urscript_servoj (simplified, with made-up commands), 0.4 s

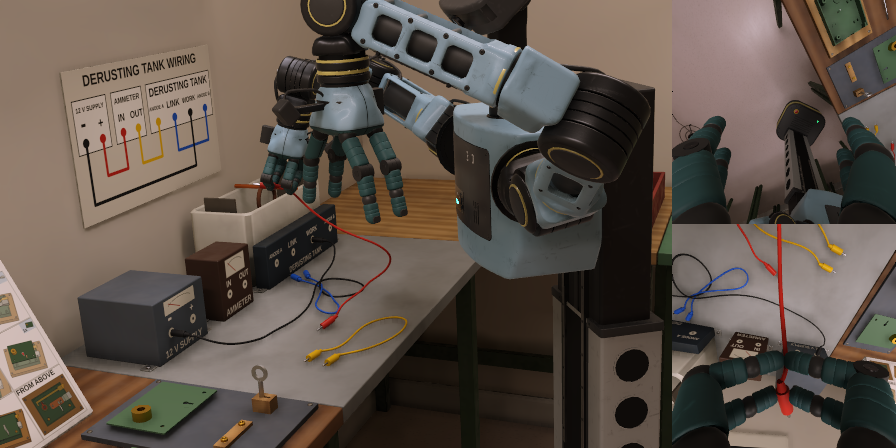R joints 131 65 -107 126 101 -94 -12, 409 -241 274, 24 -8 -97, 33 94 0, 0, tips 19 -7 109, 19 7 108, -19 11 108, -19 -13 108. L joints 169 64 -134 99 -56 115 -35, 362 360 408, 0 0 -100, 43 -90 0, 112, tips 19 66 131, 19 -66 131, -19 -66 131, -19 66 131. Torso joints 684. Base. Camera 506 1359 664, -12 -96 -27, -99 14 -7
right: servoj([2.2892, 1.1289, -1.8651, 2.2028, 1.7650, -1.6355, -0.2024])
right: rq_move(255)
right: set_thumb([0.019, -0.007, 0.109])
right: set_index([0.019, 0.007, 0.108])
right: set_middle([-0.019, 0.011, 0.108])
right: set_ring([-0.019, -0.013, 0.108])
left: servoj([2.9513, 1.1121, -2.3425, 1.7274, -0.9796, 2.0111, -0.6068])
left: rq_move(0)
left: set_thumb([0.019, 0.066, 0.131])
left: set_index([0.019, -0.066, 0.131])
left: set_middle([-0.019, -0.066, 0.131])
left: set_ring([-0.019, 0.066, 0.131])
set_torso([0.684])
set_base([0.000, 0.000, 0.0000])

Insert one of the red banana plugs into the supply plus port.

right: servoj([2.0635, 0.9334, -1.9818, 2.0162, 1.7189, -1.4258, -0.1322])
right: set_thumb([0.019, -0.004, 0.106])
right: set_index([0.019, 0.002, 0.104])
right: set_middle([-0.019, 0.006, 0.105])
right: set_ring([-0.019, -0.007, 0.105])
left: servoj([2.9516, 1.1087, -2.3411, 1.7221, -0.9768, 2.0142, -0.6082])
set_torso([0.682])
set_base([0.000, 0.000, 0.0002])
